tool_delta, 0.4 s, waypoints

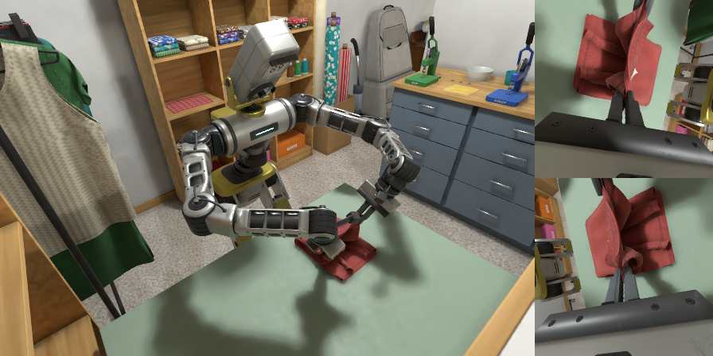R 117 646 586, 13 85 50, 57 35 -74, 4. L 235 645 678, -52 86 0, -57 -34 75, 7. Base. Camera 1523, -4 57 82, 100 7 0

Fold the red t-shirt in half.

R491534521517500508497 L490466522483500492501
